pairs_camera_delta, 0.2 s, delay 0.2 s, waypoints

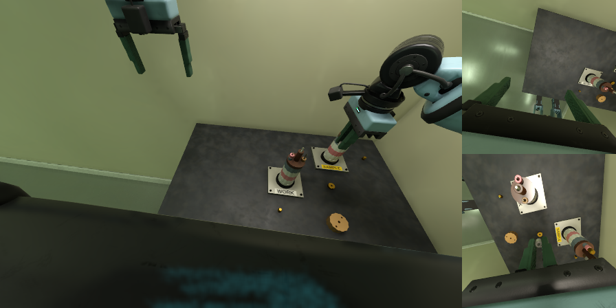R 315 -32 434, 0 62 79, 14 -78 61, 13. L -158 -202 364, 0 62 79, 99 10 -8, 110. Base. Camera 556, 0 -62 -79

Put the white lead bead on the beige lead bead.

R: position x=-58 y=+5 z=-9 rotation rx=-0.1 ry=+0.4 rz=+0.5 grip=-12 | L: position x=+0 y=+0 z=+0 | base forward=+0 left=+0 turn_left=+0.0
